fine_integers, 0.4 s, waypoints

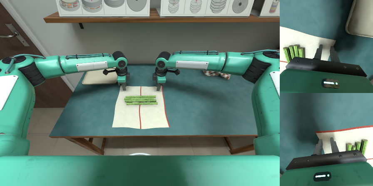R 597 -125 793, 0 0 -100, -100 -1 0, 27. L 600 104 793, 0 -1 -100, 100 1 0, 27. Base. Head 0 50. Camera 131 0 1292, 64 0 -77, 0 -100 0
59696,-12460,79322,-22283,22097,-54,2729,60039,10446,79331,22008,22294,-79,2689,0,0,0,-16,8739

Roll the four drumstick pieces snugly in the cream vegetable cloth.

59308,-12459,79125,-22345,22040,-43,1783,59701,10431,79126,21843,22478,-127,1783,11,7,1,-16,8713
